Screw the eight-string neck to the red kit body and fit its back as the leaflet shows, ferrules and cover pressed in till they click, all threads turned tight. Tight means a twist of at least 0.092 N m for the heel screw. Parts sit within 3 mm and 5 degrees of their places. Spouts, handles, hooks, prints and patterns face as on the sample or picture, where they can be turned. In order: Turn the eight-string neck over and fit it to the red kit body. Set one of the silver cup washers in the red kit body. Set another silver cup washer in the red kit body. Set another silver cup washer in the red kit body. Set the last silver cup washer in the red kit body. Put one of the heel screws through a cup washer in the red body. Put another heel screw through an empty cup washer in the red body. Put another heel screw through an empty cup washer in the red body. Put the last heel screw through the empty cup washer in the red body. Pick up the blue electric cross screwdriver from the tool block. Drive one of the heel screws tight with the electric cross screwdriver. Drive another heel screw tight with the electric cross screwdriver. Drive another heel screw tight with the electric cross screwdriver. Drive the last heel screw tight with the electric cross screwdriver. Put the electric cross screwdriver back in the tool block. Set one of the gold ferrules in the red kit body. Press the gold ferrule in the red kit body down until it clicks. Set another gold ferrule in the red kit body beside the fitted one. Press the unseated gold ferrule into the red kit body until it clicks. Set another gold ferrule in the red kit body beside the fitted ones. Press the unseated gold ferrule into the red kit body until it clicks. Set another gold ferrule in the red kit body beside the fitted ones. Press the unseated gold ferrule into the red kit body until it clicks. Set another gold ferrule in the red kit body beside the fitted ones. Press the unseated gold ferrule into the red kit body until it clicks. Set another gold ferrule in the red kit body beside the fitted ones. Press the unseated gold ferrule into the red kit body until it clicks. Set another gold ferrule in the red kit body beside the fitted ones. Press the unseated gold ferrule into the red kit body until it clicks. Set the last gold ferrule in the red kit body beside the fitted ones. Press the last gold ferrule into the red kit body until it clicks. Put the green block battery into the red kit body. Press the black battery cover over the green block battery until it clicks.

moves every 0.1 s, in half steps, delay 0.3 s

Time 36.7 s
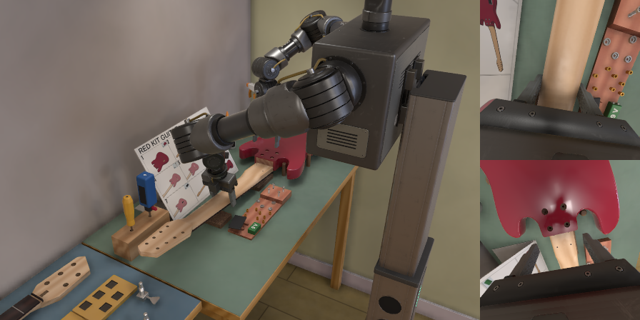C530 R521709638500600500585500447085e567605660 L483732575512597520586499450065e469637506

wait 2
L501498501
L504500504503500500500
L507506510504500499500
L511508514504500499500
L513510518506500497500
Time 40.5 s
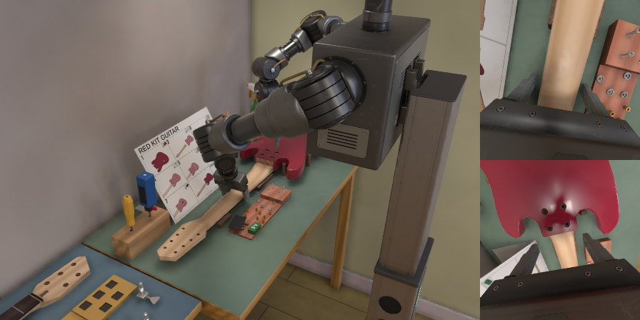C530 R521709638500600500585500447085e567605660 L493739590517594529586500449085e481643517

hold
L500502500
hold
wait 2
L499492496
L497482494
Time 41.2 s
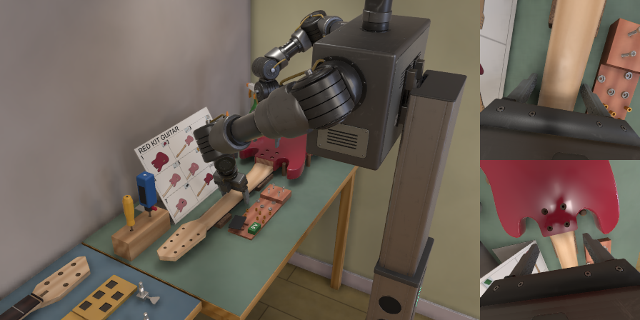C530 R521709638500600500585500447085e566605660 L492740590517594529586500450085e481643517

L493468490
L490456484e462476482
L480442474499500501500
L472428463496502501500
L462420453493502504500
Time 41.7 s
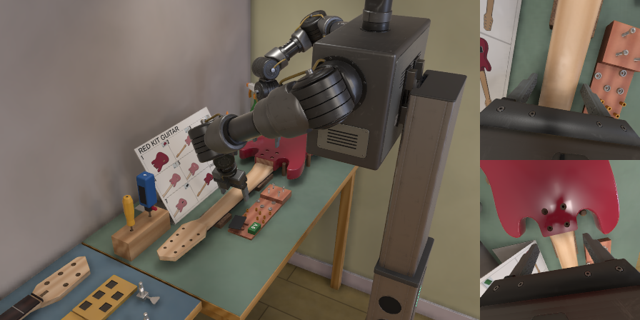C530 R521709638500600500585500447085e567605660 L492735589517594529586500450085e478642515

R500500497500500500460 L455416446492502506475
R499502487500500500460 L448414439489502506500
R497506475500500500460 L441412435486502506500
R493512456500500500460 L434416433486500506500e455428463
R489516438500500500460 L428418433487500507500e458424463
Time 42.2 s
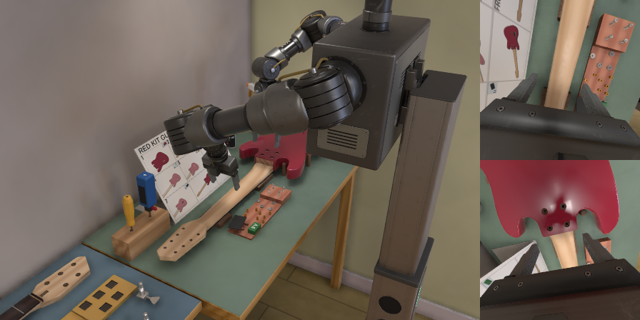C530 R521709637500600500585500447085e567605660 L483716578514596524586501449079e464631505

R486522415500500500469 L421422435486502508500e463412469
R485530397 L415422438484502507500e469398477
R482540388 L411426445484500507500e479392482
R480548387500498500500 L410432449486500508500e487396487
R482552394 L405442453487500507500e496408493
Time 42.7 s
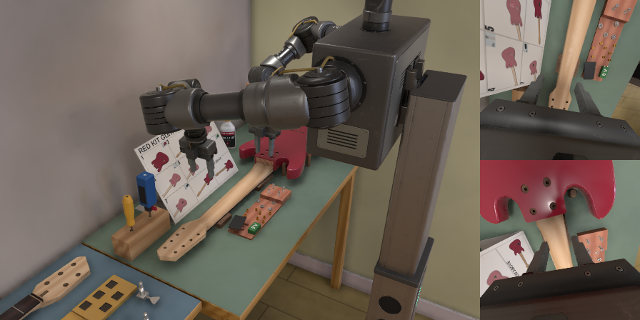C530 R519713622500600500585500447037e559609655 L464694561507599513585501448060e453612495

R486556404 L407454460489500506500e497432494
R487552419 L410464469493500504500e501458499
R490546436 L418478474494500503500
R493534459 L432488483
R497522475 L448498490497500503500
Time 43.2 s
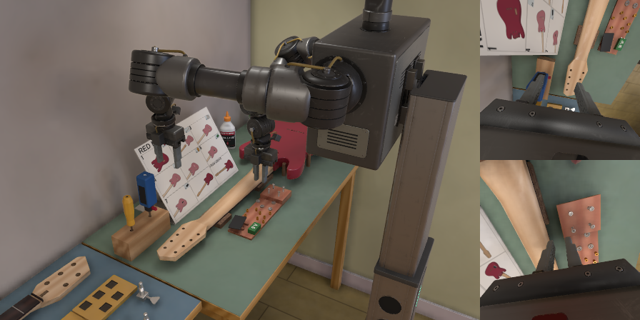C530 R514726594500600500585500448021e543622639 L440679549501600502585500448060e449588492

R499510487 L463500497
L476502499
hold
hold
L499500499
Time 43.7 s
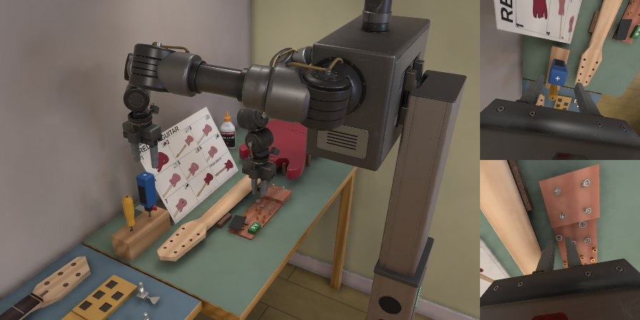C530 R513733586500600500585500448021e539630630 L425677546500600500585500448060e450586494

hold
hold
hold
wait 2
R499500501
hold
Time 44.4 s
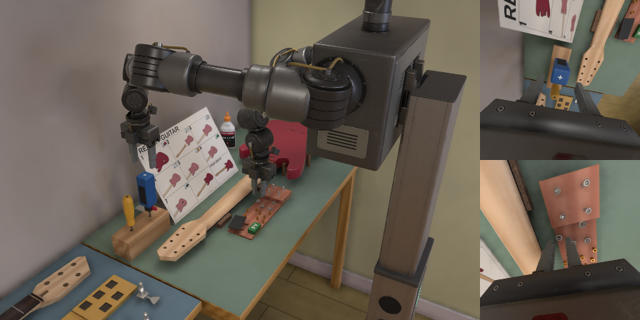C530 R513733586500600500585500448021e539630630 L424677545500600500585500448060e450586494

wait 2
R500506500
R500512500
R500518500
R497522500
R499524499
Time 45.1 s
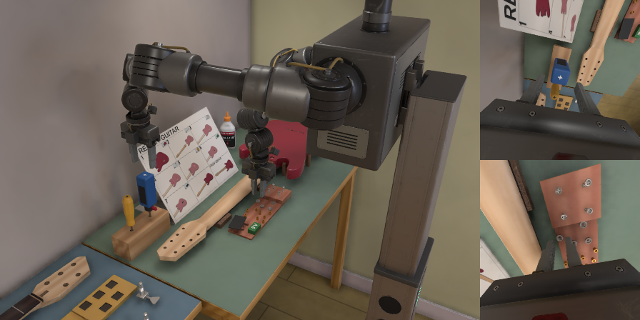C530 R513734586500600500585500448021e539630630 L424677545500600500585500448060e450586494

R500520500
R500514500
R500510500
hold
hold
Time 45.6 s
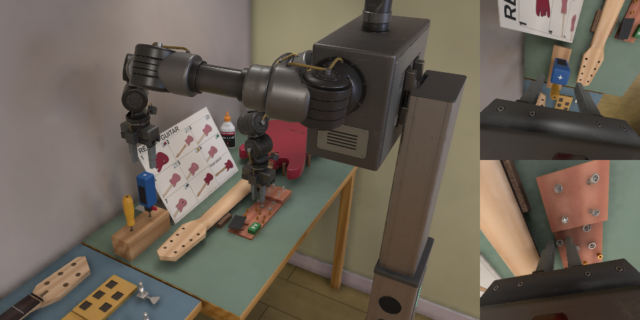C530 R513739586500600500585500448021e540634628 L424677545500600500585500448060e450586494

R500500500500500500479
hold
hold
hold
hold
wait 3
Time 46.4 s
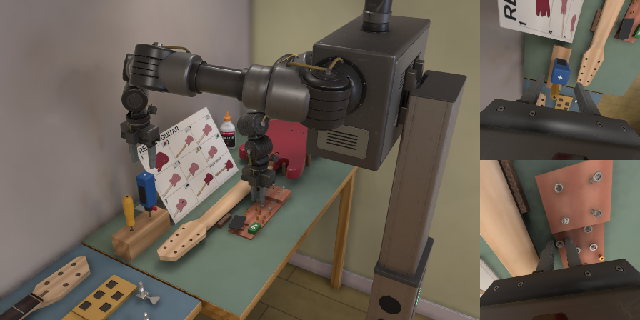C530 R512740586500600500585500448021e540635628 L424677545500600500585500448060e450586494

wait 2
R500492500
R500484500
R501470504e497476511
R501460513e497466520
R506446528
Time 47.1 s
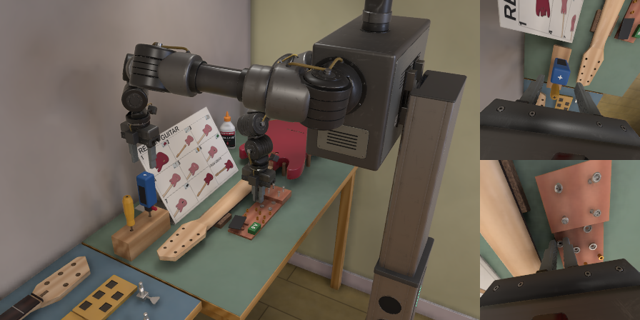C530 R513739586500600500585500448013e540634628 L424677545500600500585500448060e450586494

R510440544
R511438568 L501498501
R515446586
R518458606
R520472616e565456565
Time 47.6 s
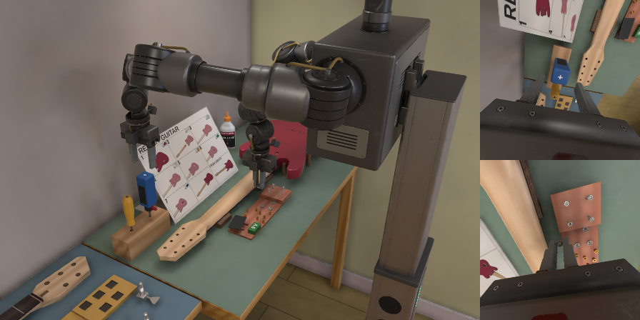C530 R514726593500600500585500448013e541625635 L424677545500600500585500448060e450586494

R521484626e566460558
R522494630
R522500627
R521502617
R518500600
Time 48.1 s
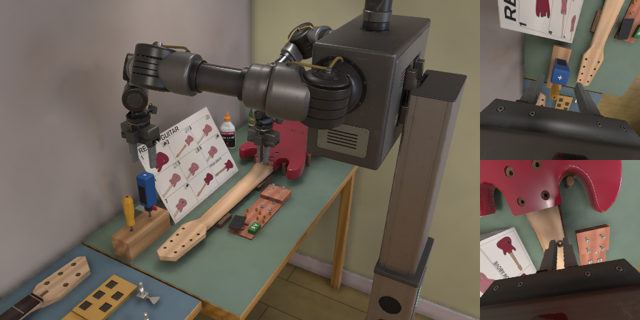C530 R519718623500600500585500448013e556614652 L425677546500600500585500448060e450586494

R514500582
R508500557
R506500537
R503500520
hold
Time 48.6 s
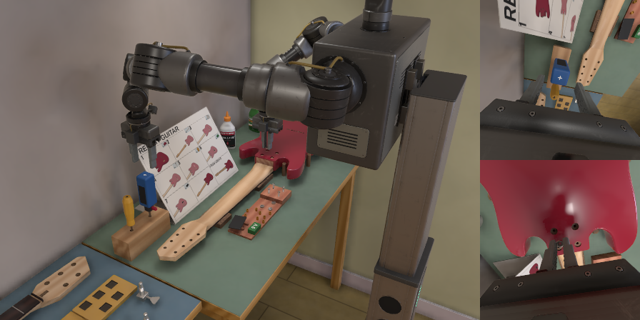C530 R523718649500600500585500448013e569610660 L425677546500600500585500448060e450586494

hold
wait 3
R501504499
R501510499e492500497
R500516500
R497518500
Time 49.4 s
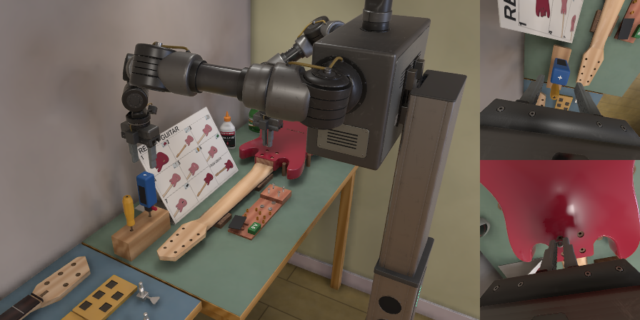C530 R524719653500600500585500448013e571610660 L425677545500600500585500448060e450586494

R501520499
R500516497
R501510499
R500504500
R500502500
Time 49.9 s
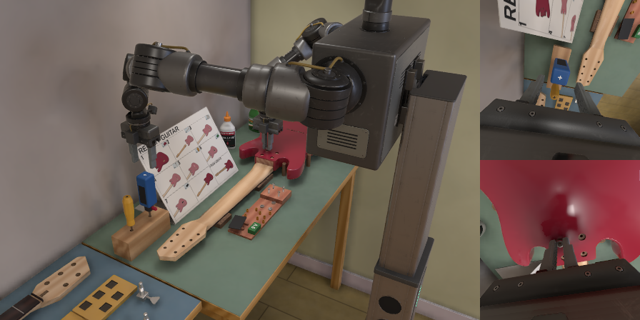C530 R524723653500600500585500448013e569612659 L425677546500600500585500448060e450586494

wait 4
R500500500
R500498500
hold
hold
R499500499
R499502499
hold
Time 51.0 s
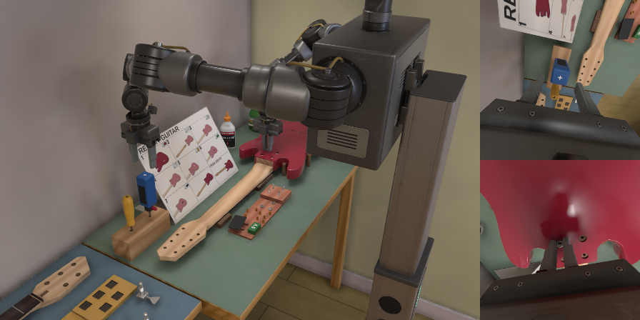C530 R524724653500600500585500448013e569613659 L425677546500600500585500448060e450586494

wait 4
R500502500500500500510
R500502500500500500507
hold
hold
hold
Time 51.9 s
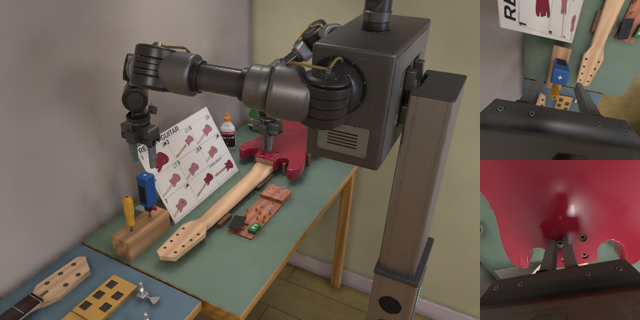C530 R524724653500600500585500448019e569613659 L425677545500600500585500448060e450586494

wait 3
R501498499
R501492499
R500484494
R500480486
R500478466
R500478443
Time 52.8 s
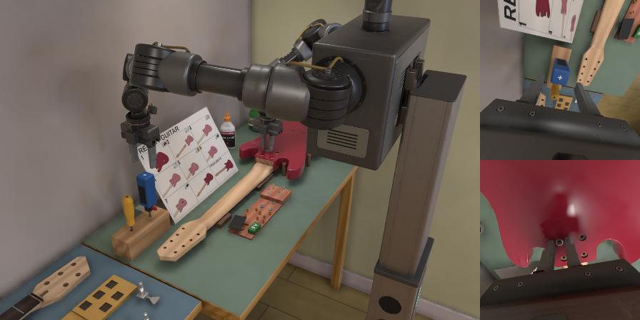C530 R524723652500600500585500448020e569613659 L425677546500600500585500448060e450586494

R499482419
R499488402
R497494384e459510479
R499498371e445518467
R499502368e436522459
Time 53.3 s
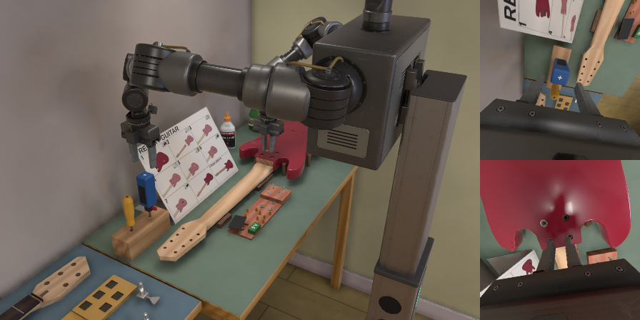C530 R524718639500600500585500448020e568611659 L425677546500600500585500448060e450586494

R499506368e432530449
R500514370e429534440
R499524377
R500538387
R500544398
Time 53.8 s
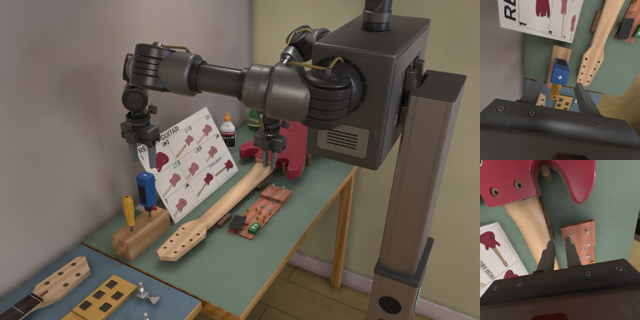C530 R523718605500600500585500448020e554616650 L425677545500600500585500448060e450586494

R500546415
R499546434
R500534458
R500524472
R500512486
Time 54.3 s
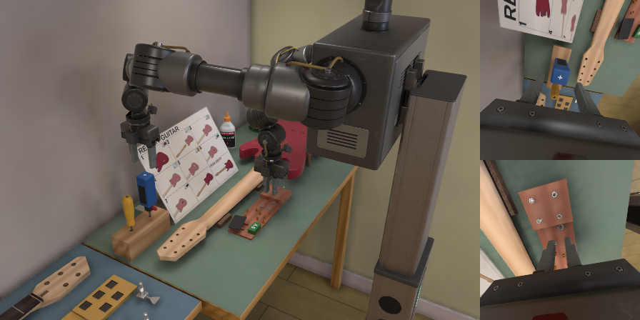C530 R523729579500600500585500448020e540629632 L424677545500600500585500448060e450586494

hold
hold
R501504501
R500510500
R500518500
R500522500e501508496
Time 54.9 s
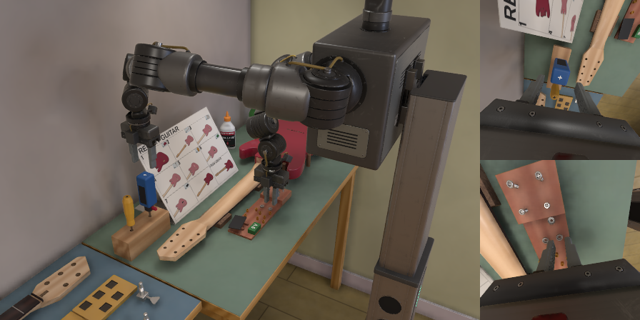C530 R523733574500600500585500448020e538634625 L425677545500600500585500448060e450586494

R499524501
R499520501
R500514500
R500508500
R500504500
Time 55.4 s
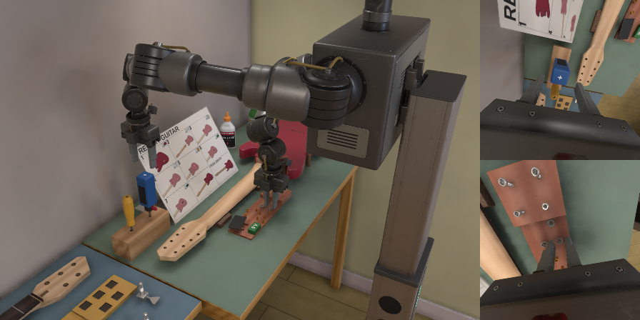C530 R523738574500600500585500448020e538636624 L425677545500600500585500448060e450586494

hold
hold
R501500499500500500480
hold
hold
hold
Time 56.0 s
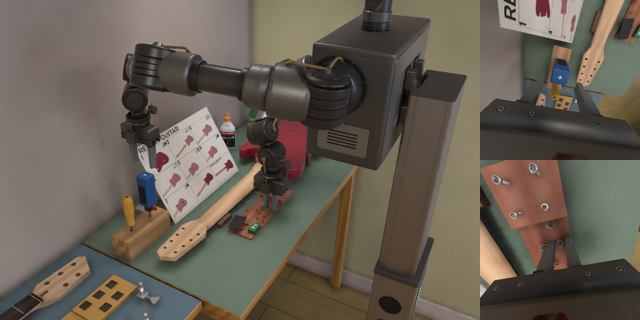C530 R523740574500600500585500448020e539638624 L425677545500600500585500448060e450586494

hold
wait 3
R500494500
R499486501
R500474506
R501464510
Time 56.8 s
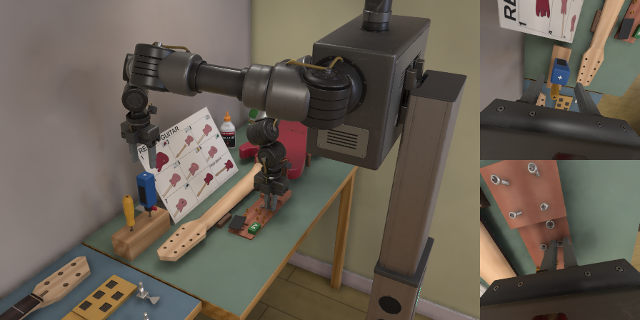C530 R523740574500600500585500448013e539638624 L425677545500600500585500448060e450586494

R506452523
R507442535
R508440557e517446557
R511446576e530442567
R515456595
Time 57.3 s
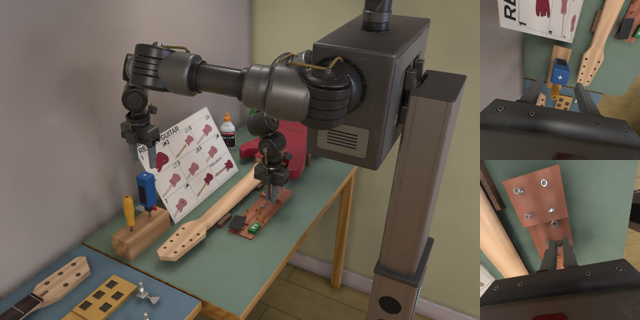C530 R523731577500600500585500448013e539633627 L424677545500600500585500448060e450586494

R515468606
R517480616
R518490620
R518498623e582468560
R518500623e578470550
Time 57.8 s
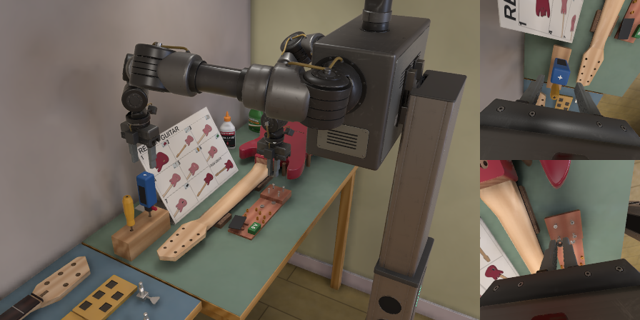C530 R526719600500600500585500448013e549620645 L424677545500600500585500448060e450586494

R517500619e572474541
R517500610e562482531
R513502592501500501500e548484523
R511502574e531486514
R507500552
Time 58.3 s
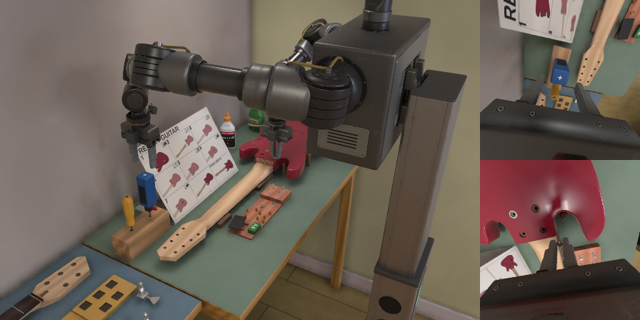C530 R531718631500600500585500448013e569612659 L425677545500600500585500448060e450586494

R504498535
R503500517
hold
hold
hold
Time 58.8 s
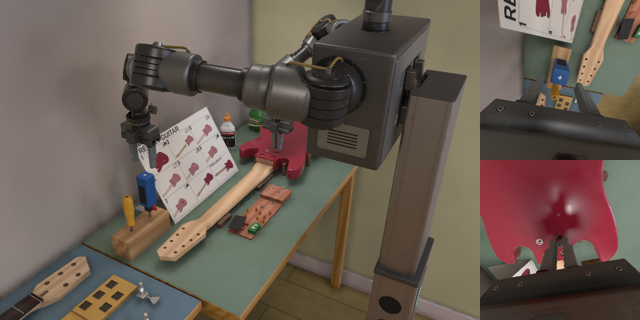C530 R533718647500600500585500448013e577609663 L425677546500600500585500448060e450586494

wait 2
R499506499
R499514499
R499522501
R499524501
R500518500
R500510500
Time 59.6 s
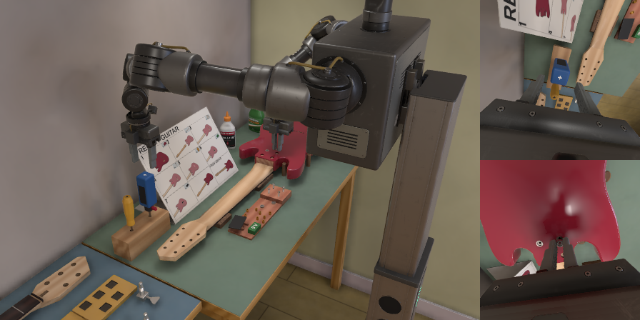C530 R533721647500600500585500448013e577610663 L425677545500600500585500448060e450586494

hold
hold
hold
hold
hold
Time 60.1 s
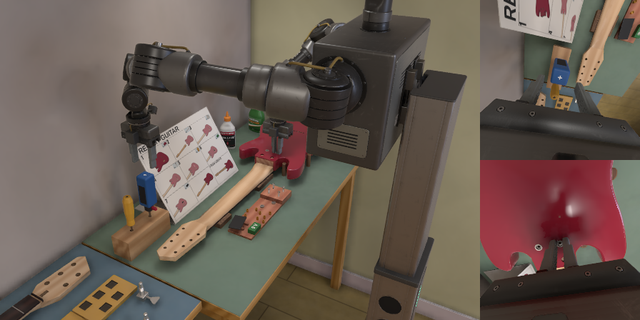C530 R533724647500600500585500448013e576613662 L425677545500600500585500448060e450586494

R501500499500500500510
R501500499500500500507
hold
hold
hold
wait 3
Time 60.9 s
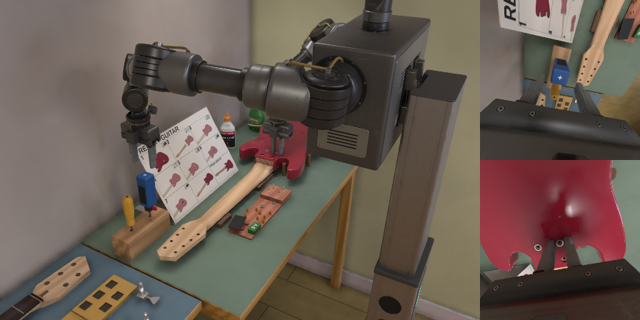C530 R533724647500600500585500448020e576613662 L425677545500600500585500448060e450586494

R500496500
R499492499
R499486496
R497482489
R493480473
R489480455
R483482435
R478486415
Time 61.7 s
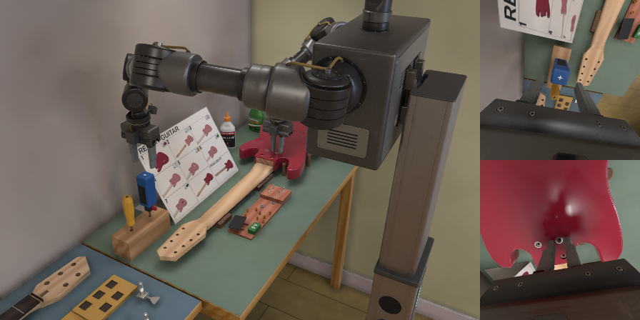C530 R533721646500600500585500448020e576611662 L425677546500600500585500448060e450586494

R473494397e436512470
R471498385e424516460
R471502380e418520452
R471508380e418528443
R471518385e421534435
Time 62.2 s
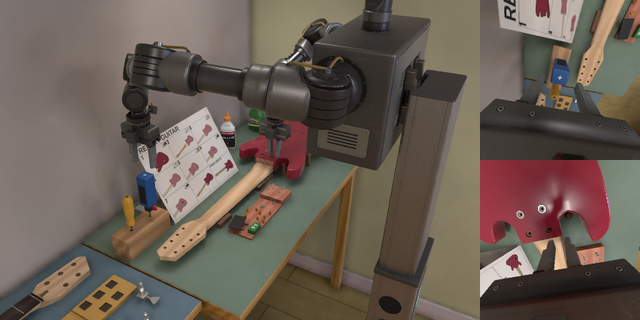C530 R528717628499600500585501448020e567612659 L425677546500600500585500448060e450586494

R472528390e428540431
R476538400e439546428
R479544408e449550426
R480544426e463542438
R485540442e475536449
